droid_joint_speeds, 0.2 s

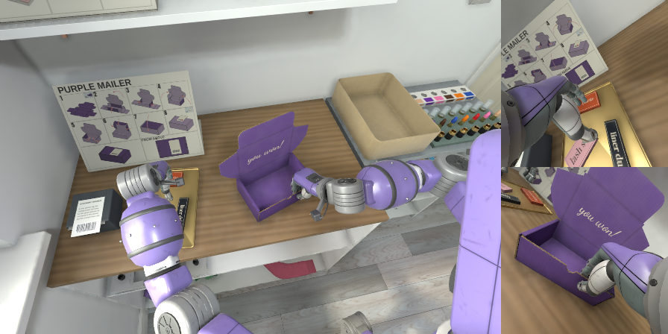R joints 109 32 -82 118 35 -86 78, 537 -20 861, 14 1 -99, 98 11 14, 0, tips 15 38 124, 21 52 125, 4 52 125, -12 52 122. L joints 100 37 -34 55 55 -74 -7, 710 342 889, -1 -2 -100, -99 17 1, 62, tips 15 -8 124, 21 -85 125, 4 -85 125, -13 -86 121. Torso joints 320. Base. Camera 253 271 1548, 52 -24 -82, -41 -91 0

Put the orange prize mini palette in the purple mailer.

[-0.01, -0.02, 0.00, 0.01, -0.02, -0.09, 0.07, 1.00, 0.002, 0.013, -0.005, 0.000, -0.008, -0.003, 0.002, -0.008, -0.003, 0.001, -0.005, 0.000, 0.00, 0.00, 0.00, 0.00, 0.00, 0.00, 0.00, 0.35, 0.000, 0.000, 0.000, 0.000, 0.000, 0.000, 0.000, 0.000, 0.000, 0.000, 0.000, 0.000, 0.000, 0.000, 0.000, 0.00]
